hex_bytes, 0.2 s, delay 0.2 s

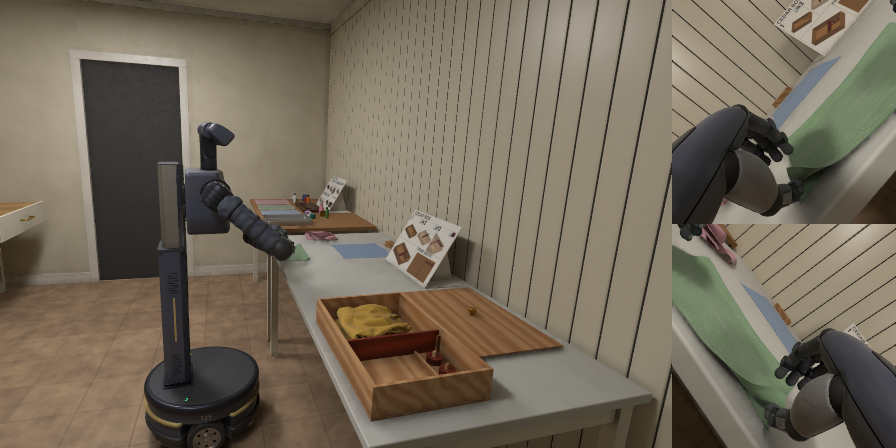R -224 574 1933, 56 82 13, 61 -52 60, 29, tips 15 25 124, 21 69 125, 4 69 125, -12 69 122, -28 71 109. L -283 575 2168, 56 82 13, -83 55 10, 29, tips 15 -25 124, 21 -68 126, 4 -68 125, -12 -69 122, -28 -71 109. Base. Camera 605, 1 21 98, 100 -4 0

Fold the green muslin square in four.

8087C078E81281C7D7B3080080080080080080080080080080080080080080080081B8457A2800800800B35800800800800800800800800800800800800800800800800800800
